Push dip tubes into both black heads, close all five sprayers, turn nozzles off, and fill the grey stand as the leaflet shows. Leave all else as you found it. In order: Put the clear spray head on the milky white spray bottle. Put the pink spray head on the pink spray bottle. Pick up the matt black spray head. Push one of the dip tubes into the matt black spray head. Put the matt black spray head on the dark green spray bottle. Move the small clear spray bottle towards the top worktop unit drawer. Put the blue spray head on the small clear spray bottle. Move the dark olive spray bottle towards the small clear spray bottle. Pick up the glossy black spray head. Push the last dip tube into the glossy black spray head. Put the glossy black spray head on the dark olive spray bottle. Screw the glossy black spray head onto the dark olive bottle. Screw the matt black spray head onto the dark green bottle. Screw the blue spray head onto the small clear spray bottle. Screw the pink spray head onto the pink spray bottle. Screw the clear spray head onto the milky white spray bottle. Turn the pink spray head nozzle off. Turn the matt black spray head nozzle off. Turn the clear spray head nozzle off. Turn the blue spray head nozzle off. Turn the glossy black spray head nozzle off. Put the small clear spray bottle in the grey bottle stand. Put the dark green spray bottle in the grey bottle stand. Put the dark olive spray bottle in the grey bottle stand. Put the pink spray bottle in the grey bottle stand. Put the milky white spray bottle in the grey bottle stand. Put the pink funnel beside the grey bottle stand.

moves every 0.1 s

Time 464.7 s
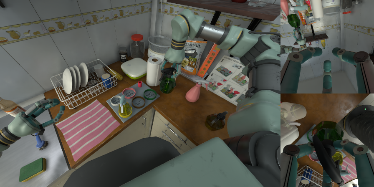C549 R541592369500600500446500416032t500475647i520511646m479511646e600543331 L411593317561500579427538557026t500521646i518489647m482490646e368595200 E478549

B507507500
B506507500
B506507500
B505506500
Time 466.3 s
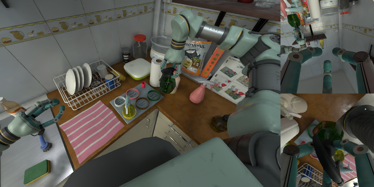C549 R541593369500600500447500415032t500475647i520511646m479511646e599543331 L411593317561500579427538557026t500521646i518489647m482490646e368595200 E478549

R485529519500468500500
R484532521500465500500
R483532522500465500500
R483532521501465500500
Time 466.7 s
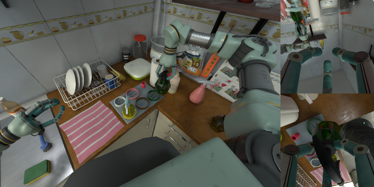C549 R535604376500600499485499401032t500475647i520511646m479511646e592547336 L411593317561500579427538557026t500521646i518489647m482490646e368595200 E478549

R483532521501465500500
R483532521501464501500
R484532521500464500500
R485530520501466500500
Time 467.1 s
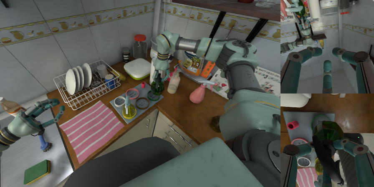C549 R529616384500600499526499403032t500475647i520511646m479511646e584551340 L411593317561500579427538557026t500521646i518489647m482490646e368595200 E478549

R489520514501476500500
R494510507
hold
hold
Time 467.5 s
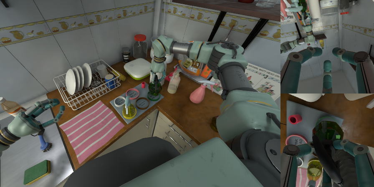C549 R527622388501600500546499411032t500475647i520511646m479511646e580553342 L411593317561500579427538557026t500521646i518489647m482490646e368595200 E478549

R501497498
hold
hold
R500499499
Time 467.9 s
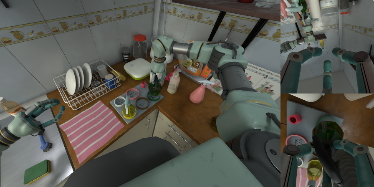C549 R526622388500600500546500411032t500475647i520511646m479511646e579553342 L411593317561500579427538557026t500521646i518489647m482490646e368595200 E478549

R501505499501500501500
R502512498501499502500
R502516498501499502500
R502516498501500502500
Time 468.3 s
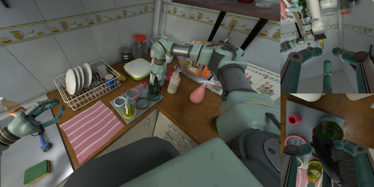C549 R527625388499600501546501411032t500475647i520511646m479511646e580556341 L411593317561500579427538557026t500521646i518489647m482490646e368595200 E478549

R501514498
R501514498
R501513498
R500511499
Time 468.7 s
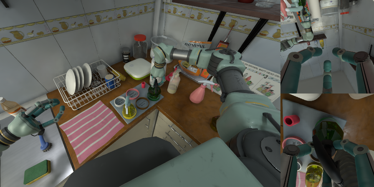C549 R527631388498600501546502411032t500475647i520511646m479511646e581559341 L411593317561500579427538557026t500521646i518489647m482490646e368595200 E478549

R500507499
hold
hold
hold
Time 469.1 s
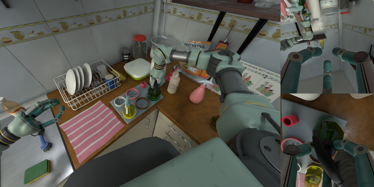C549 R527632388498600502546503411032t500475647i520511645m479511646e580560342 L411593317561500579427538557026t500521646i518489647m482490646e368595201 E478549

hold
R501503499t500509497i492494497m511492495
Rt500499500i500500501m500500501
Rt500498500i501501500m499500500
